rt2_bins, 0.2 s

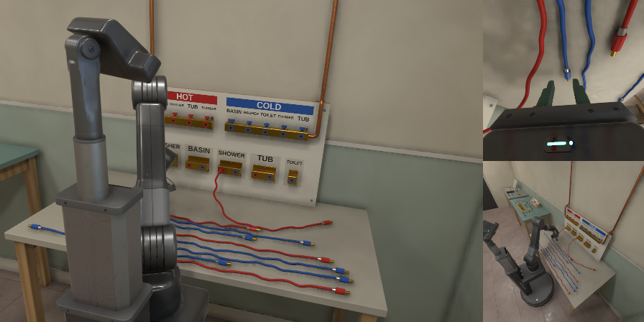R 512 279 864, 5 50 -87, -99 10 0, 36. Base. Camera -701 -380 1531, 92 19 -34, 23 -97 6

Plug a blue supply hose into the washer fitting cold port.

0 126 133 119 128 128 131 172 128 128 128
